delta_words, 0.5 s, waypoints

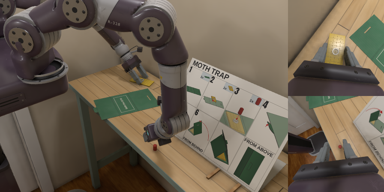R 26 619 681, -24 77 59, 93 2 36, 44. L -15 677 1180, 56 76 -32, -50 0 -87, 55. Base. Camera 695, -1 55 83, 100 1 0

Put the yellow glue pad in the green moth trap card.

R right 0 L left 14 up 43 near 37 cw 7 close 8 B500500500
